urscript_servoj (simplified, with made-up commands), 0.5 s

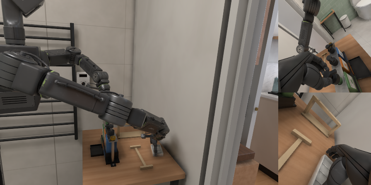R joints 68 20 -101 44 131 -35 -72, 630 -106 17, 8 3 -100, 38 92 6, 81, tips 13 -19 98, 17 96 100, 4 97 101, -10 95 99, -24 92 83. L joints 101 46 -118 119 94 -31 -13, 429 69 190, 3 -1 -100, -19 98 -1, 14, tips 13 -26 105, 20 -53 105, 5 -52 105, -9 -36 47, -18 -35 43. Torso joints 785. Base. Camera 156 -821 517, 45 86 -23, 89 -45 4
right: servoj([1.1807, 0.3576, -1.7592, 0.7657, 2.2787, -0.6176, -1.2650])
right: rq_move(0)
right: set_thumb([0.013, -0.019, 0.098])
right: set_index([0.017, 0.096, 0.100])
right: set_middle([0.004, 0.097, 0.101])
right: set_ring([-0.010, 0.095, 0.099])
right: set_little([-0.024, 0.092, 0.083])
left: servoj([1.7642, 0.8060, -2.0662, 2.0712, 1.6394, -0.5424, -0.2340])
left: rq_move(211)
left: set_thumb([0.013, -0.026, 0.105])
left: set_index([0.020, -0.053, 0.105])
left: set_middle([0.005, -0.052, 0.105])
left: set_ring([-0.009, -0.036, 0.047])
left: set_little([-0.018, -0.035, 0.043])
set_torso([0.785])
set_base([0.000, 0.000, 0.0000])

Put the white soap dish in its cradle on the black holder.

right: servoj([1.1790, 0.3531, -1.7571, 0.7572, 2.2795, -0.6204, -1.2684])
right: set_thumb([0.013, -0.019, 0.099])
right: set_index([0.017, 0.087, 0.105])
right: set_middle([0.004, 0.087, 0.105])
right: set_ring([-0.010, 0.086, 0.102])
right: set_little([-0.024, 0.085, 0.087])
left: servoj([1.5752, 0.7710, -1.8770, 1.8864, 1.9966, -0.7902, -0.9428])
left: rq_move(255)
left: set_thumb([0.014, -0.045, 0.098])
left: set_index([0.018, -0.045, 0.102])
left: set_middle([0.005, -0.042, 0.100])
left: set_little([-0.018, -0.034, 0.044])
set_base([0.000, 0.000, 0.0006])
